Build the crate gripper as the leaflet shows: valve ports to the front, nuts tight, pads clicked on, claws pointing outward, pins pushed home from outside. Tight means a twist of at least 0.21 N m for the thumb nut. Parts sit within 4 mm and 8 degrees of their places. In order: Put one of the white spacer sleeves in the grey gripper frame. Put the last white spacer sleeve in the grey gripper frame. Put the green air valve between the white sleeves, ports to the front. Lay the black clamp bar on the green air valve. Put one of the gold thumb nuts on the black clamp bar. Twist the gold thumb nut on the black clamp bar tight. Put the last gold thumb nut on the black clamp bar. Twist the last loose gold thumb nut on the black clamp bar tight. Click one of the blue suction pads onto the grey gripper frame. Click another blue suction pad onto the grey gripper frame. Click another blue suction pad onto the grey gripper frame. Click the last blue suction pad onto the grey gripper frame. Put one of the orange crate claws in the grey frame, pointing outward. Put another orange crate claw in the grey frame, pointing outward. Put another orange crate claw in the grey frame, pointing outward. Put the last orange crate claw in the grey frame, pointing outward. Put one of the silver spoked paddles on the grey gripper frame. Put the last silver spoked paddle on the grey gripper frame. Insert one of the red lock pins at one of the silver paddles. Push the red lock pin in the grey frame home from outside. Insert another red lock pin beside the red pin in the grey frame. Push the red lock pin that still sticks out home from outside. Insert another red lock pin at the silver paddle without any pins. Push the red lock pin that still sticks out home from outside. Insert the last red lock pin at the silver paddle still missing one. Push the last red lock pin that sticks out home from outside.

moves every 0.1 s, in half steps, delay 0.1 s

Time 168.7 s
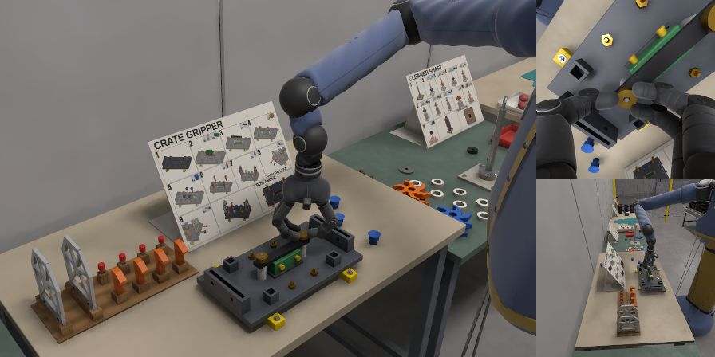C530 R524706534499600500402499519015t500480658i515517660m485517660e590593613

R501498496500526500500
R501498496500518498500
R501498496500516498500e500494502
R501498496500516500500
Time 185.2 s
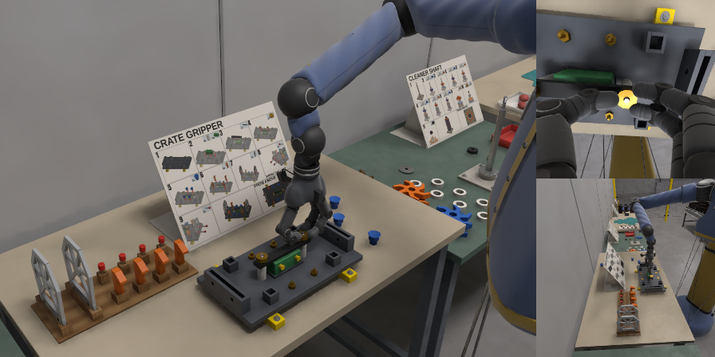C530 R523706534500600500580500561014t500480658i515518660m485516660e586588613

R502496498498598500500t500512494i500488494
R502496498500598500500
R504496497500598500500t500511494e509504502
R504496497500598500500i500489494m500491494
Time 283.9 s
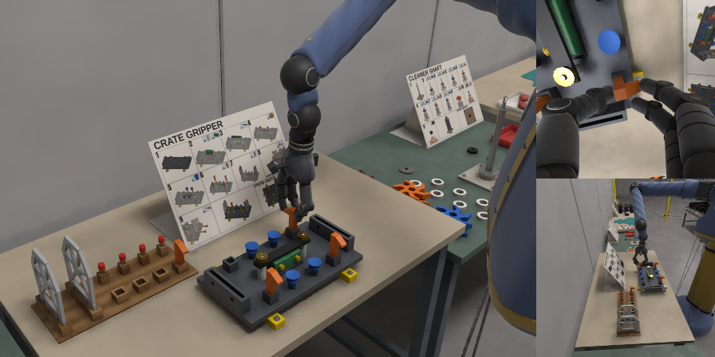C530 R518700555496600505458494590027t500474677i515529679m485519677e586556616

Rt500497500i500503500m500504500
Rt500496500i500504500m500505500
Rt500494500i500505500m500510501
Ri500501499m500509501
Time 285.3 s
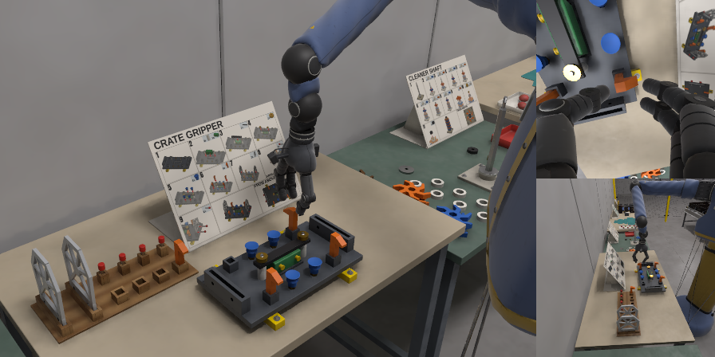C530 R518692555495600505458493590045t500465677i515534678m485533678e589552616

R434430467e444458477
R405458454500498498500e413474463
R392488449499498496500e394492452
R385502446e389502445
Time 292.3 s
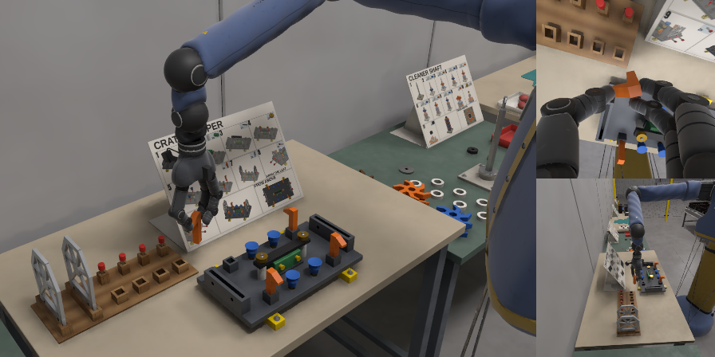C530 R461687524501600501564499577026t500474677i515527679m485518676e537561587

R519490492500568500500e503494505
R519490494500568498500
R519490492500568498500e503494505
R519492494500568500500e508502509
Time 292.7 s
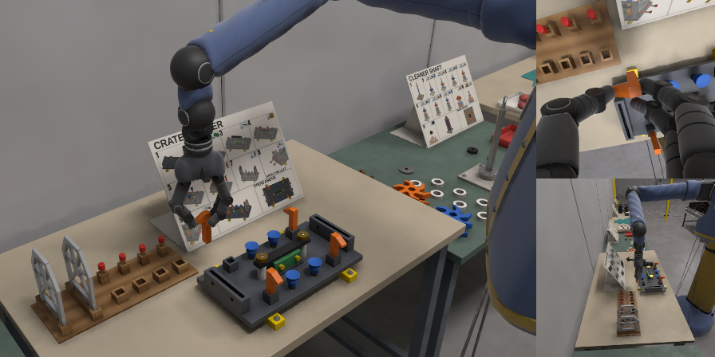C530 R465686523501600501593498536026t500474677i515527679m485518676e539561588

R517490494500568500500
R521492494500568498500t500507498i500487496m500501501
R521490494500568498500
R519490494500568500500
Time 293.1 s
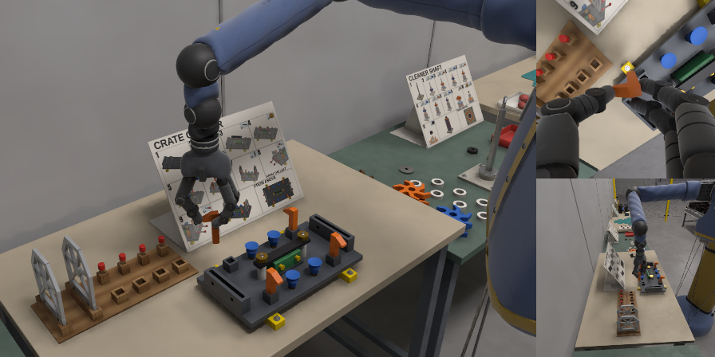C530 R468685522502600500599498486026t500474677i515527679m485518676e541562590

R519492494500568500500
R519492492500568498500
R519492492500568498500
R519502494500568498500e495438497
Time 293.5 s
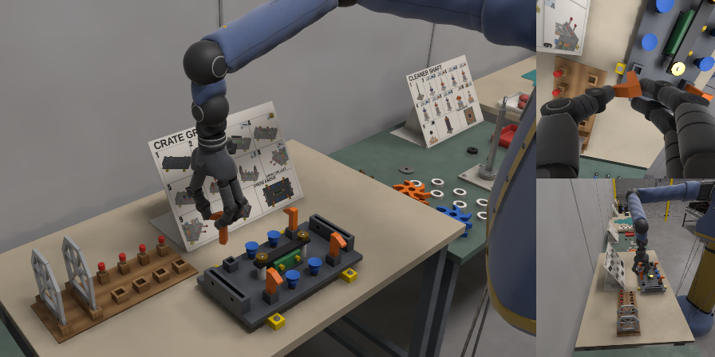C530 R472683522502600499580498440027t500474677i515527679m485519677e544565593

R519514494500564500500
R513526495500548500500t500506498i500488497
R511544496500526498500
R502528500500510500500
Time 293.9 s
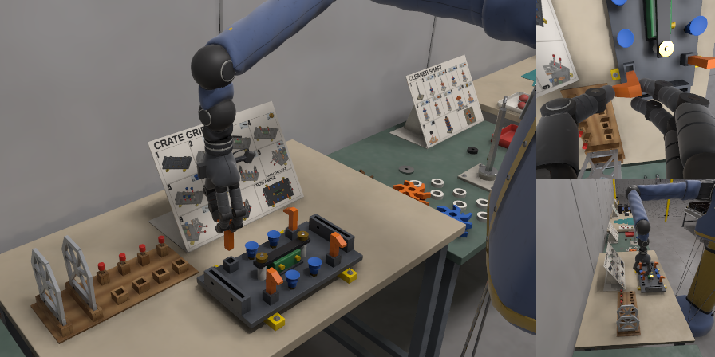C530 R476687520502600498546497411027t500473677i515527679m485519677e544560593

R502510498
hold
hold
R502504498
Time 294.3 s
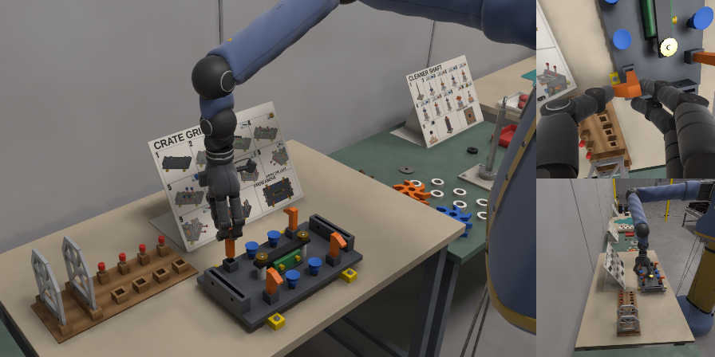C530 R476691521502600498542497409027t500473677i515527679m485519677e544563593

R502514500502500502500
R504516499
R502510498t500507498i500487496
R502508498
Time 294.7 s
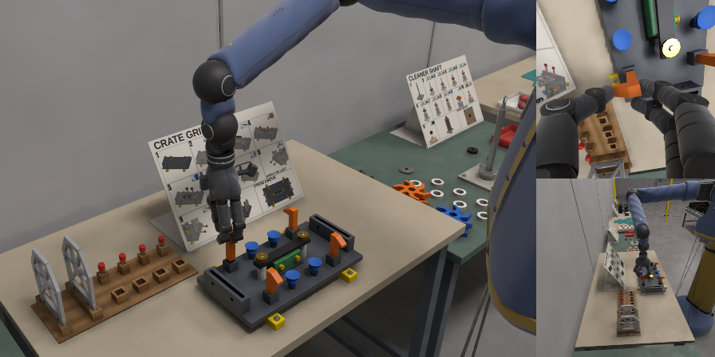C530 R476694521502600499542498409027t500473677i515527679m485519677e544565592

R502508498
hold
hold
hold
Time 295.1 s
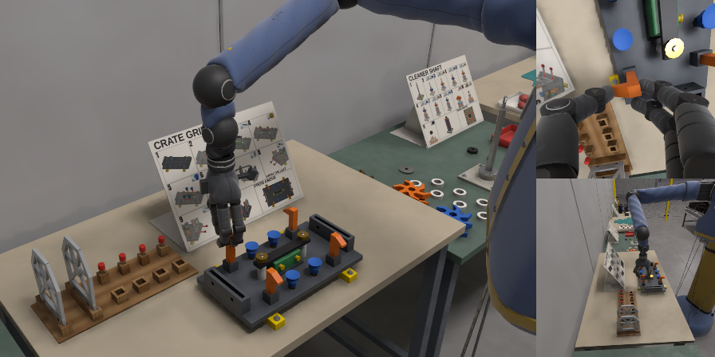C530 R476696521502600499542498409027t500473677i515526679m485519677e544566592

hold
hold
R502498498
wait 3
R502516498
R502532498
R502526498e495514495
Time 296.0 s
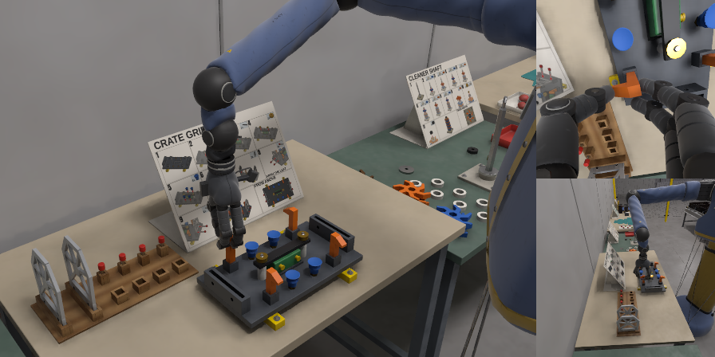C530 R477699521502600499542498409027t500473677i515526679m485519677e544567592

hold
hold
hold
Rt500506498i500490497
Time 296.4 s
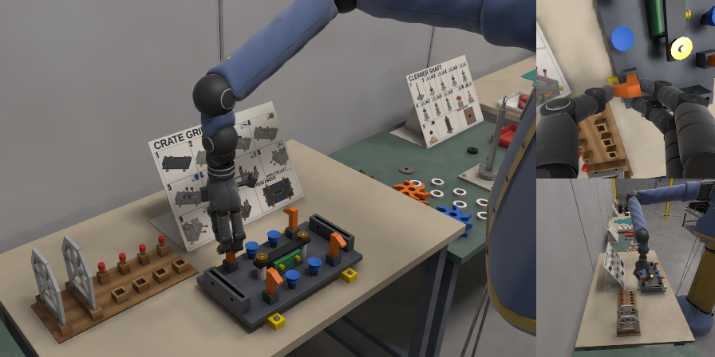C530 R476701521502600499542498409027t500473677i515526679m485519677e543568591

Rt500502499i500497499
Rt500499500i500501500m500501500
Rt500498500i500502500m500503500
Rt500497500i500503500m500504500
Rt500496500i500504500m500505500
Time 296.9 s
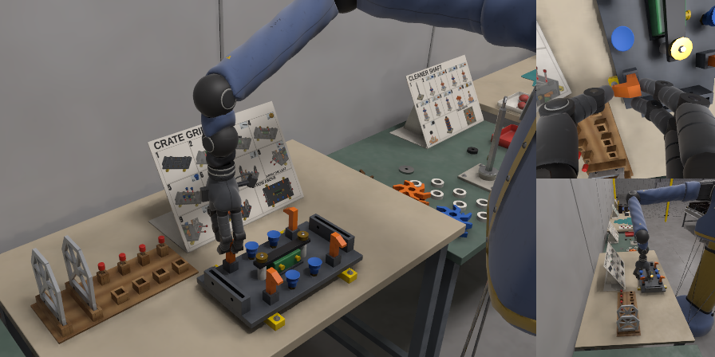C530 R476701521502600499542498409030t500471677i515528679m485520677e543568592

Rt500494500i500505500m500510501
Rt500497500m500509501
Ri500502499m500507501
Rm500504501
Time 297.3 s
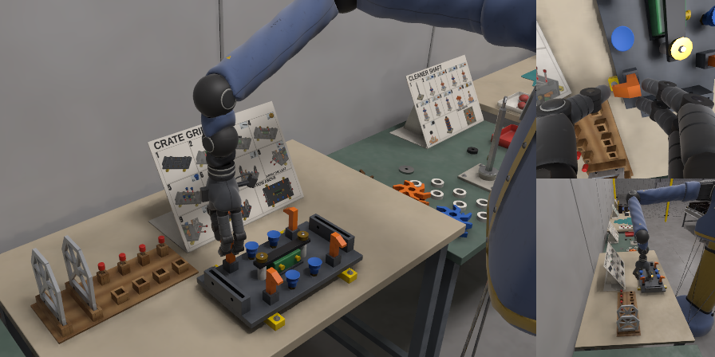C530 R476701521502600499542498409042t500466677i515533679m485528677e543568592

hold
hold
R502474498t500509500i500492500m500495500
R502448498t500511500i500489500
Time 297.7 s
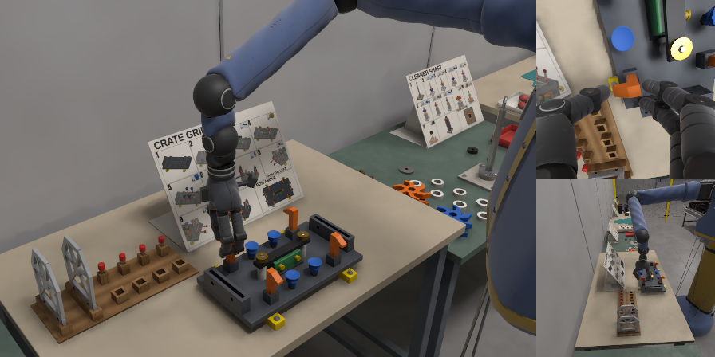C530 R476701521502600499542498409044t500466677i515533678m485532678e543568592

R499428496500502500500t500506500m500495500
R494422493500504500500t500505500i500495500m500495500
R473412487498514502500t500502500i500497500m500495500
R447412480498526502500i500499500m500499500e483460487
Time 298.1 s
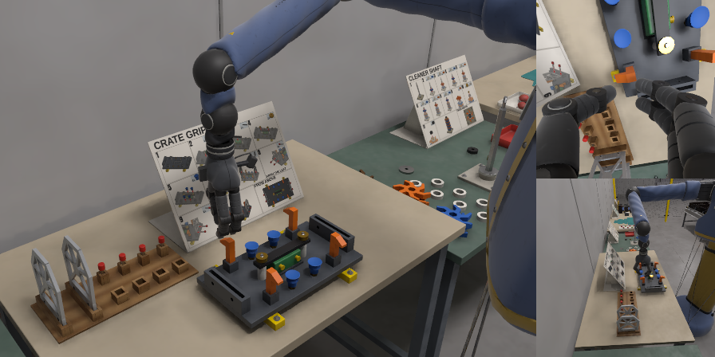C530 R475686520501600498540498408026t500476677i515523678m485526678e545562593

R418428470499538504500t500506498i500495499m500496499e461466467
R398452462499548506500t500501500i500499500m500498500e448486456
R390466459498554509500t500499500e439476441
R388474460500554510500e438474437
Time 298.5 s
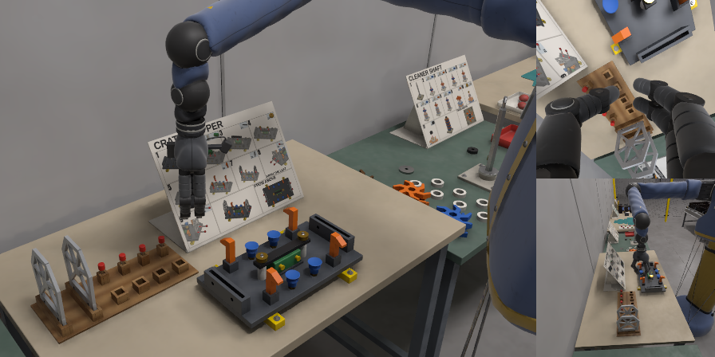C530 R456673515496600497511498401019t500479676i515520678m485522678e537555587

R388470460500554512500i500501500e437486431
R389470457502554512500e436500425
R389470457502556512500e434504418
R387472458504554511500
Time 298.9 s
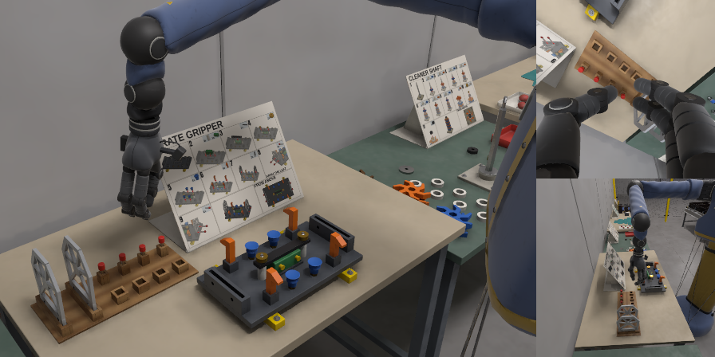C530 R432667507489599501471498404022t500477677i515521678m485522678e523551572

R389476457504554509500e429488392
R393480457506552509500e431480381
R404506460506546509500e436488378
R420538469506538509500e444518387
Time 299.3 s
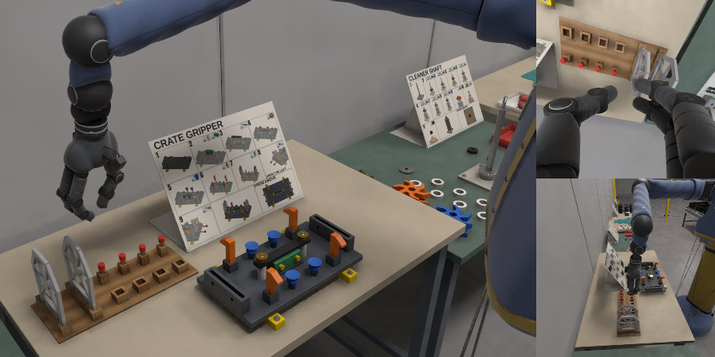C530 R408663499486599509437498423022t500477677i515521678m485522678e509548550

R449554482506524507500e464536422
R478554492503512505500
R496536501
R502512502
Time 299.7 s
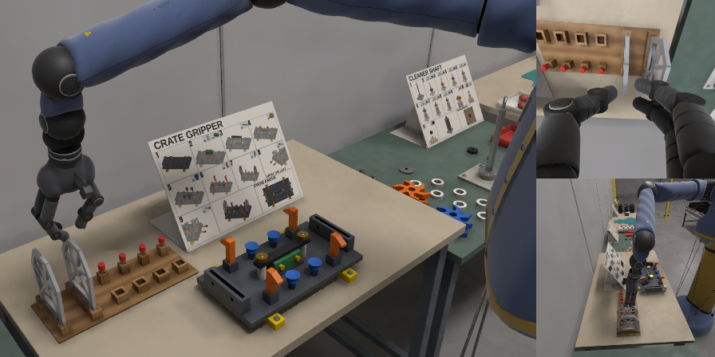C530 R398674496486598514425499434022t500477677i515521678m485522678e501552534

hold
R503498495
hold
hold
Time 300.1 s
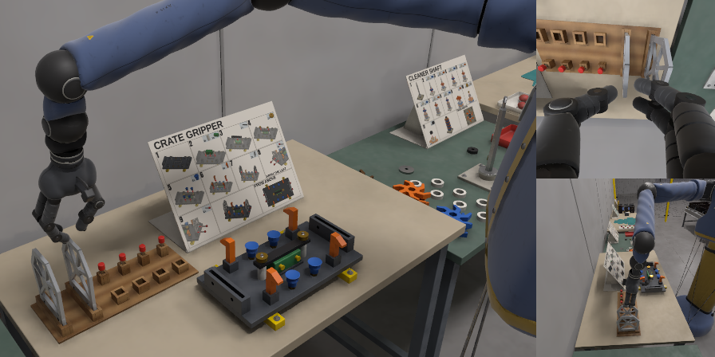C530 R398675496485598514425498434022t500477677i515521678m485522678e501553534

R502500500
hold
hold
hold
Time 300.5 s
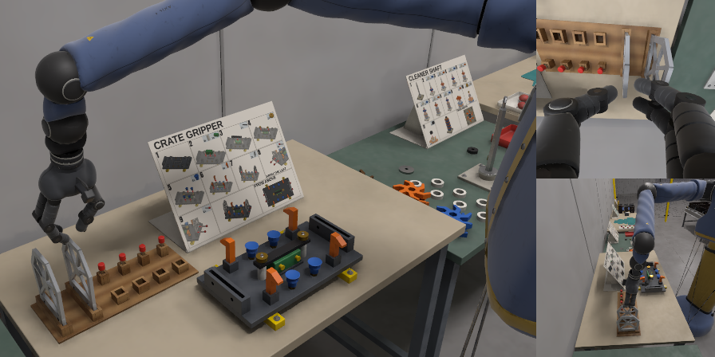C530 R398675496485598514425498433022t500477677i515521678m485522678e501554534

hold
R501516496
R500534498
R500544498
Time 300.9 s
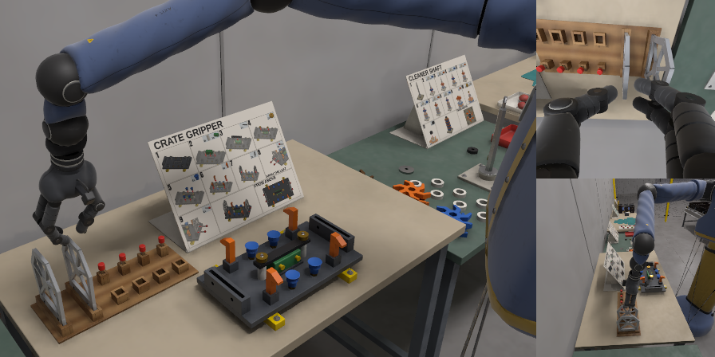C530 R398678496485598514425498433022t500477677i515521678m485522678e501554534

R500538498
R501522496
hold
hold
